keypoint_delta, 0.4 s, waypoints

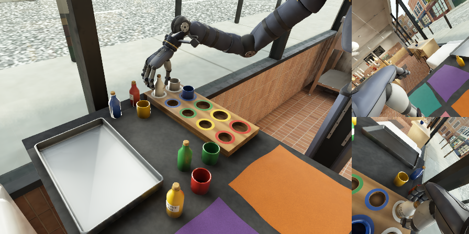R -47 405 744, 0 100 0, -80 0 -60, 49, tips 15 15 125, 21 78 126, 4 79 126, -13 79 122, -28 81 109. L 426 157 180, -37 91 -20, 79 42 44, 96, tips 15 12 123, 21 -106 124, 4 -106 125, -13 -107 122, -28 -104 102. Base. Camera 479, 3 60 80, 100 -4 0

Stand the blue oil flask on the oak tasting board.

R500451499t500500500i500500500m500500500r500500500l500500500 L500500500
